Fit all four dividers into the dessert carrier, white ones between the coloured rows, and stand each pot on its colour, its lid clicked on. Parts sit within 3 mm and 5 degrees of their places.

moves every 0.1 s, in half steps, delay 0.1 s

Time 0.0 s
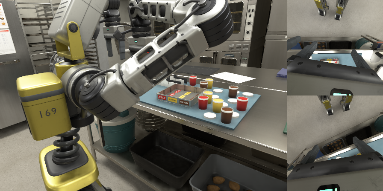C521 R496543415500600500444500583110e534501355 L467533453500600500444500583110e415491502

hold
B501500502
B503500508
B506500516
B509500524
B511500532
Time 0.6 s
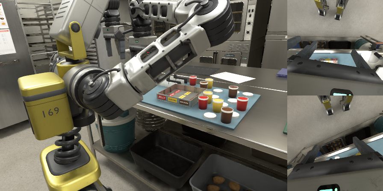C521 R497543418500600500441500581110e536501358 L466533455500600500441500581110e413491502

B514501539
B516501545
L498500502 B519501552
R500500502 B521501558
B523501563
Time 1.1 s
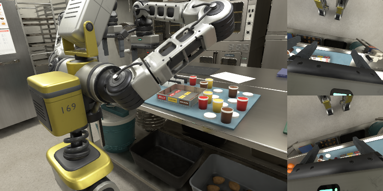C521 R499543435500600500428500569110e547501380 L462533466500600500428500569110e402492503

B524501568
B525502572
R498500500 B527502575
B528502577
B528502579
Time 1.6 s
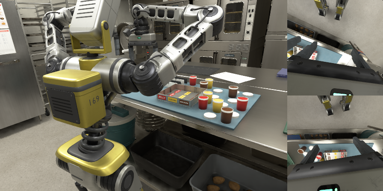C521 R495543462500600500412500547110e556501421 L451533482500600500412500547110e384492501

B529502581
B529502581
B529502580
B528502579
B527502577
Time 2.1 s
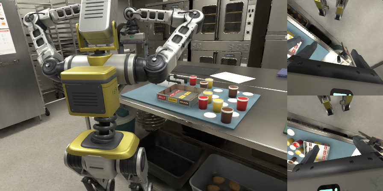C521 R483543490500600500402500518110e553501470 L435533495500600500402500518110e365492493

B526502573
B525502570
B524502566
B522501561
B520501555
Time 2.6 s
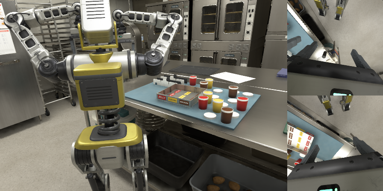C521 R465543510500600500400500490110e538501511 L417533502500600500400500490110e351492481

B517501549
B515501542
B513500535
R502500500 B510500528
B507500521
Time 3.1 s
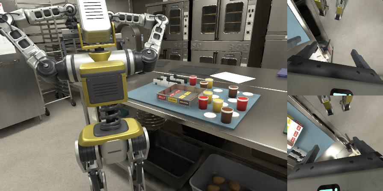C521 R452543520500600500404500474110e522501535 L406533504500600500404500474110e344492471

L502500500 B504500513
hold
R502500500
hold
hold
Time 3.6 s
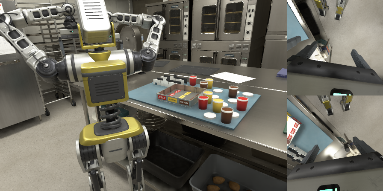C521 R450543521500600500404500471110e518501539 L404533504500600500404500471110e343491469

hold
R514514512500512500460
R532532526500526500460
R548546540500540500460
R557556551500550500460
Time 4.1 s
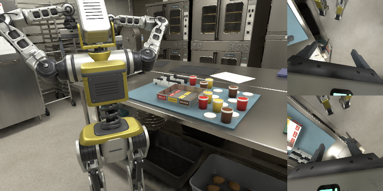C521 R454547525500600500401500484058e522504540 L404533504500600500404500471110e343491469

R564560556500554500468
R566558558500554500500e574544480
R566556558500554498500e569542474
R569554559500556498500e563542471
R569552559500556500500
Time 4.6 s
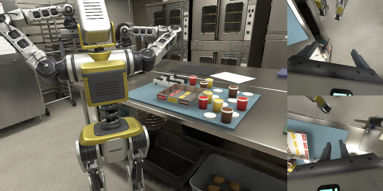C521 R472564541500600499407500535026e542516535 L404533504500600500404500471110e343492469

R569550561502554500500
R571548561502554498500
R571546561500554498500
R566540558500550500500
R558532553502544500500
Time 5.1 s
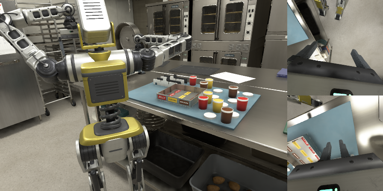C521 R492577557500600499437500578026e556528527 L404533504500600500404500471110e343492469

R546526542502534498500
R539520537502530498500
R549524546502538500500
R564530556500546500500
R573532563500552500500
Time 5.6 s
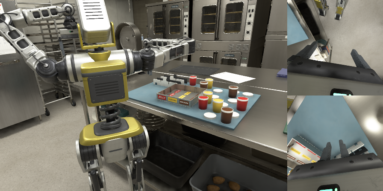C521 R506585570500600500470500595026e560534523 L404533504500600500404500471110e343491469

R575532564502554500500e502504498
R576528566502554500500e497498505
R576522568502554500500
R576518570500554498500
R578512570500554498500
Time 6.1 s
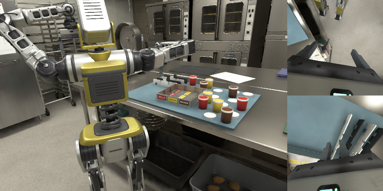C521 R528593588500600499522501598026e560535523 L404533504500600500404500471110e343492469

R576506570502554500500
R574504567502552500500
R555510551502542500500
R533516534502530498500
R515512518502516498500
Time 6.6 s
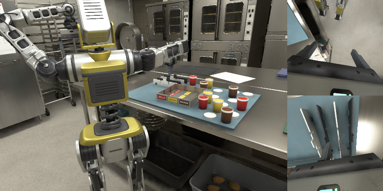C521 R547596604499600499563501577026e552535532 L404533504500600500404500471110e343492469

R503504508
hold
hold
R500522500
R504542499500502500500
R504546499
